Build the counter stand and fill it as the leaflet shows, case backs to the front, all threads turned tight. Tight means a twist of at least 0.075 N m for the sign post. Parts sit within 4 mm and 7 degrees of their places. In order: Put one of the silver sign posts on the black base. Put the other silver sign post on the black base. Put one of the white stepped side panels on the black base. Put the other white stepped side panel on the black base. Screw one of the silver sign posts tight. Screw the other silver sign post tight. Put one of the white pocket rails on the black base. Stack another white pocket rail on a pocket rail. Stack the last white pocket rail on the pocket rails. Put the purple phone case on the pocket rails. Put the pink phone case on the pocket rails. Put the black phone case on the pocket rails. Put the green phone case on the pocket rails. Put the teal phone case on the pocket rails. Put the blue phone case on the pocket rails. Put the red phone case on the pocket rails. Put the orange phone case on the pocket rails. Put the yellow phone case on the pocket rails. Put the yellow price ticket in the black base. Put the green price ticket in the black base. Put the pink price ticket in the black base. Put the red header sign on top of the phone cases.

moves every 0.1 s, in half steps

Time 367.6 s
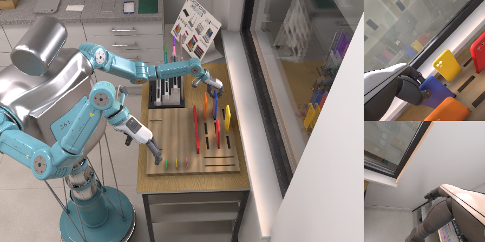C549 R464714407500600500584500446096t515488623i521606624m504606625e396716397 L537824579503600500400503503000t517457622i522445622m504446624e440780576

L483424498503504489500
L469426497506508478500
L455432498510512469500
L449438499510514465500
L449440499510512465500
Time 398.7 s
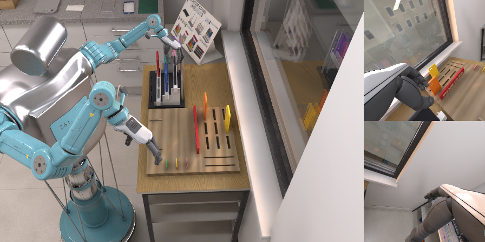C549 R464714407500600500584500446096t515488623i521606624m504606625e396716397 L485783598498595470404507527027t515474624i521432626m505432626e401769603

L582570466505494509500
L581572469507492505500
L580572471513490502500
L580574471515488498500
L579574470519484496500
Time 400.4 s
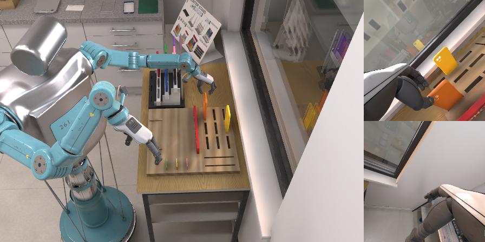C549 R464714407500600500584500446096t515488623i521606624m504606625e396716397 L526819583504600500400504503027t515474624i521432626m505432626e428774593

L496512500
L494526501
L491532500
L493530499
L493530499
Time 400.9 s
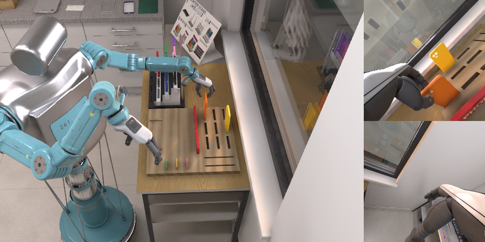C549 R464714407500600500584500446096t515488623i521606624m504606625e396716397 L524825583503600500400503503027t515474624i521432626m505432626e427776592

L494528501
L496516500
hold
hold
L500502500
hold
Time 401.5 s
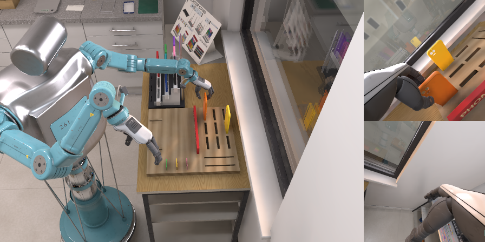C549 R464714407500600500584500446096t515488623i521606624m504606625e396716397 L523829583504600500400504503027t515474624i521432626m505432626e426777591

L500500500t500497501i501503501m499503501
Lt501490498i501506498m499503500
Lt501490498i501506499m499504500
Lt502490498i500506499m500505499
Lt502491498i500506498
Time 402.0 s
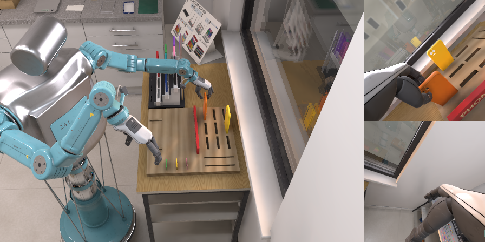C549 R464714407500600500584500446096t515488623i521606624m504606625e396716397 L523829583504600500400504503010t516463623i522440625m504437626e426777591

Lt501492498i500506498m500505499
Lt501492498i500506498m500504499
Lt501492498i499506498m500504499
Lt501492497m501504499
Lt501491496m501504499
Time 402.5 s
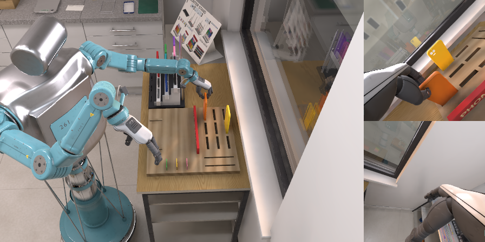C549 R464714407500600500584500446096t515488623i521606624m504606625e396716397 L523829583504600500400504503000t517456621i521444623m504443624e426777591

Lt500490496m500504499
Lt500491496m500505498
hold
L500496500m500506497
L500476500
L500452500
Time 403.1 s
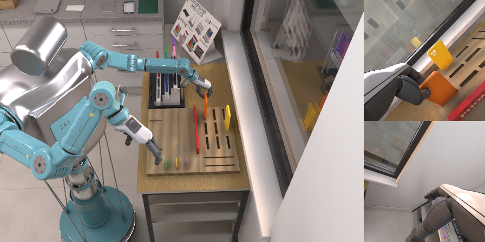C549 R464714407500600500584500446096t515488623i521606624m504606625e396716397 L523827583504600500400504503000t517456621i521444623m504445624e426776591

L494434501498502497500
L482428501494504494500
L462440501488508486500
L443458500481512478500
L431470504476516474500
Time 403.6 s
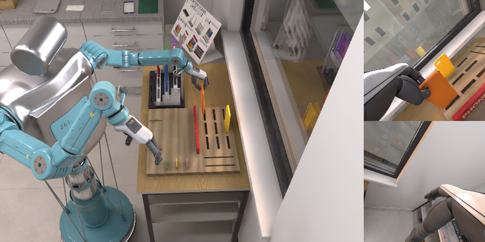C549 R464714407500600500584500446096t515488623i521606624m504606625e396716397 L516811583513599492401514507000t517456621i521443623m504445623e415775596

L429474503476516474500
L427476504476516474500
L421476503476516474500
L415472504477514471500
L408470503477514471500
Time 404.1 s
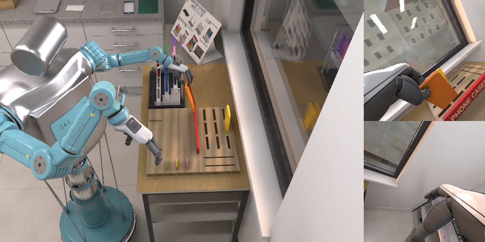C549 R464714407500600500584500446096t515488623i521606624m504606625e396716397 L497804583534589469410540515000t517456621i521443623m504445623e389779594

L400470505478514473500
L396470510479514475500
L395476522482512476500
L396482535486510478500
L401488548490508483500
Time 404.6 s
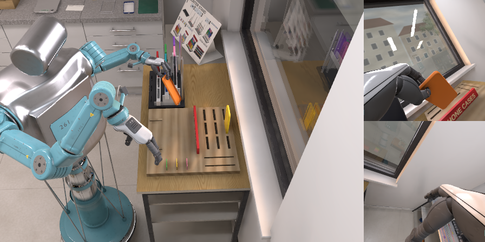C549 R464714407500600500584500446096t515488623i521606624m504606625e396716397 L474797586548574454422560516000t517456621i521443623m504445623e369782581

L404494558493506488500
L407496563496502493500
L409496562500498496500
L409496562503496498500
L409496562507494501500
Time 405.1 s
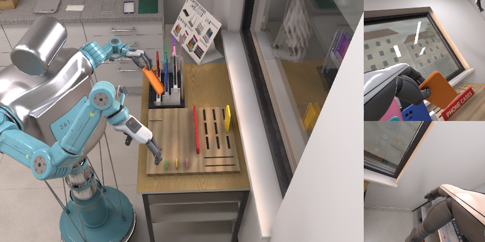C549 R464714407500600500584500446096t515488623i521606624m504606625e396716397 L446794602555569452428568515000t517456621i521443623m504445623e359779578

L409496562509492504500
L413494562513490507500
L428498560517486509500
L453506556521482513500
L491518549523480517500e496500497
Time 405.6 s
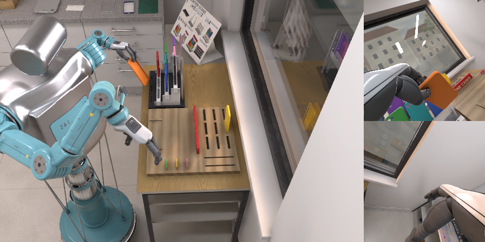C549 R463714407500600500584500446096t515488623i521606624m504606625e396716397 L427794619555577468422561515000t517456621i521443623m504445623e352772578

L525526541526478518500e508512498
L548530537526478518500e512512500
L556532535527476519500
L557534532525476520500
L559534531524478519500
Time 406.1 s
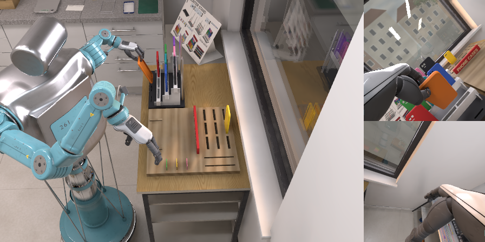C549 R464714407500600500584500446096t515488623i521606624m504606625e396716397 L437802630543590497411543510000t517456621i521443623m504445623e354774579

L556536531526480518500
L552536528524480514500
L533538518515486510500
L516538507
L503526501
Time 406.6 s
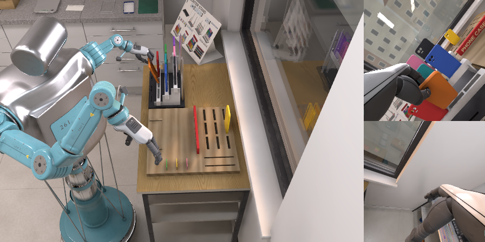C549 R464714407500600500584500446096t515488623i521606624m504606625e396716397 L447812637532593516405532504000t517456621i521443623m504445623e359776582

L500510500502500499500
hold
hold
hold
hold
hold
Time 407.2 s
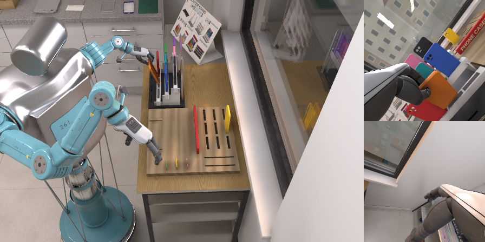C549 R464714407500600500584500446096t515488623i521606624m504606625e396716397 L447813637533593517405532504000t517456621i521443623m504445623e360777581

L499504498497508499500
L497506499496514497500
L500510500496512497500
L500510500
L493508499
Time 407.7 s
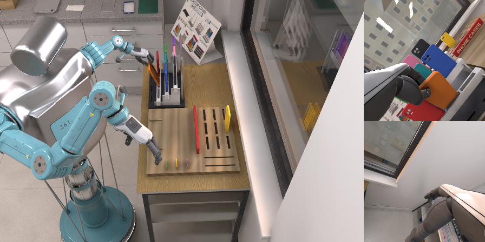C549 R464714407500600500584500446096t515488623i521606624m504606625e396716397 L446815636535593512406534510000t517456621i521443623m504445623e361777582

L487502501
L500498500499500507500
L516496500499500514500
L527498499499500519500
L526498497500500521500
